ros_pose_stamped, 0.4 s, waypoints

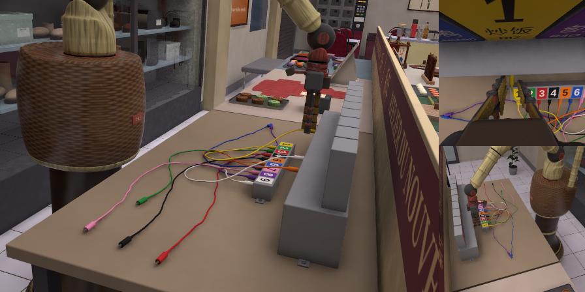R 719 186 113, 0 0 -100, 1 -100 0, 26. Base. Camera 839 -1136 486, -28 90 -34, 94 32 7
pose: {position: {x: 0.7193, y: 0.1857, z: 0.1130}, orientation: {x: 1.000, y: 0.003, z: 0.001, w: 0.001}}
gripper: {position: 0.0263}
base: {forward: 0.0000, left: 0.0000, turn_left: 0.000}

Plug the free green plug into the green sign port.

pose: {position: {x: 0.7106, y: 0.1841, z: 0.1389}, orientation: {x: 1.000, y: -0.002, z: 0.000, w: 0.001}}
